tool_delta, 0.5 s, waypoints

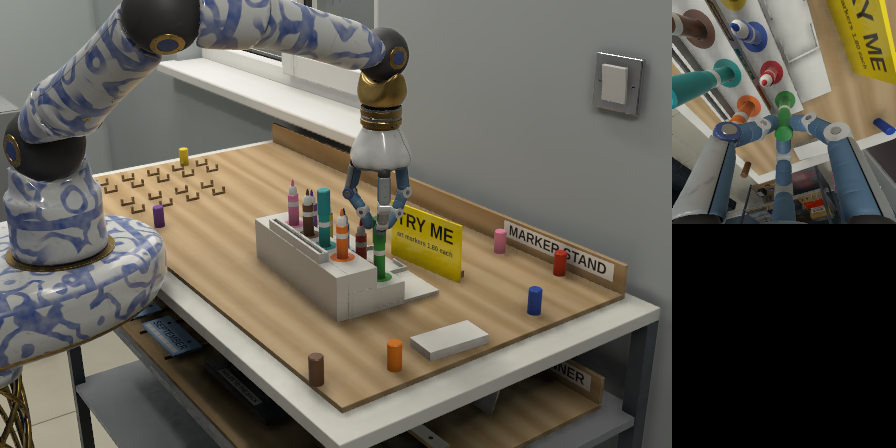R 57 471 1196, -1 100 0, 91 1 -42, 14, tips 0 -15 146, 13 7 146, -13 7 146. Base. Camera 612, -1 37 93, 100 2 0

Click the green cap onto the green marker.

R500500497500500500487t500514493i484490490m516490490 B500500500
